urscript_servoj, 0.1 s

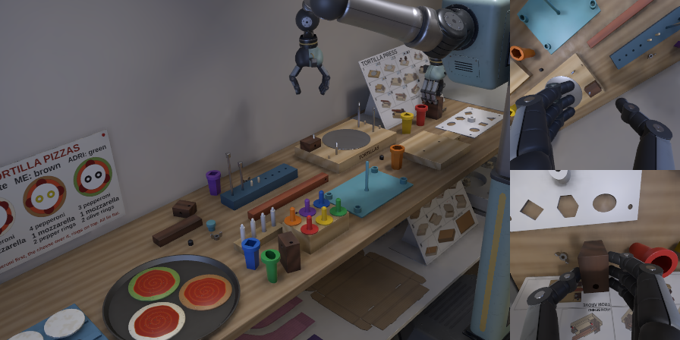R joints 95 61 -122 118 -63 -10 52, 410 -321 87, -1 1 -100, -2 100 1, 34, tips 0 -27 144, 23 25 146, 0 25 147, -23 25 146. L joints 133 57 -129 112 -80 20 9, 477 350 309, 0 -1 -100, 65 76 -1, 62, tips 0 41 144, 23 -39 146, 0 -39 147, -23 -39 147. Torso joints 869. Base. Camera -747 1620 949, 68 -56 -47, -66 -75 -8
servoj([1.6615, 1.0734, -2.1365, 2.0529, -1.1051, -0.1691, 0.9056]) # right
rq_move(185) # right
set_thumb([0.000, -0.027, 0.144]) # right
set_index([0.023, 0.025, 0.146]) # right
set_middle([0.000, 0.025, 0.147]) # right
set_ring([-0.023, 0.025, 0.146]) # right
servoj([2.3156, 0.9980, -2.2533, 1.9571, -1.3925, 0.3433, 0.1545]) # left
rq_move(130) # left
set_thumb([0.000, 0.041, 0.144]) # left
set_index([0.023, -0.039, 0.146]) # left
set_middle([0.000, -0.039, 0.147]) # left
set_ring([-0.023, -0.039, 0.147]) # left
set_torso([0.869])
set_base([0.000, 0.000, 0.0000])

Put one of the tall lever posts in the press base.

servoj([1.6778, 1.0811, -2.1281, 2.0665, -1.1247, -0.1595, 0.9137]) # right
rq_move(216) # right
set_thumb([0.000, -0.001, 0.135]) # right
set_index([0.023, 0.012, 0.142]) # right
set_middle([0.000, 0.011, 0.143]) # right
set_ring([-0.023, 0.012, 0.142]) # right
servoj([2.3163, 0.9990, -2.2533, 1.9583, -1.3929, 0.3430, 0.1549]) # left
rq_move(127) # left
set_base([0.000, 0.000, -0.0002])
